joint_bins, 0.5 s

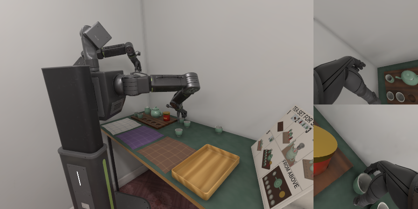R joints 90 65 -123 100 37 -46 88, 528 -380 36, 0 0 -100, 93 -36 0, 65, tips 12 0 104, 20 78 106, 5 78 106, -8 34 56, -18 32 50. L joints 126 12 -99 77 91 -81 65, 568 -18 439, 0 0 -100, -100 0 0, 81, tips 13 10 103, 18 -89 104, 3 -90 105, -11 -90 102, -24 -88 86. Torso joints 691. Base. Camera -581 -550 483, 91 31 -27, 30 -95 -6

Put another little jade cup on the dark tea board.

128 128 128 128 128 128 128 174 128 133 129 128 125 128 128 125 128 128 128 128 128 128 128 128 128 128 128 128 128 128 255 128 128 128 128 128 128 128 128 128 128 128 128 128 128 128 128 128 128 128
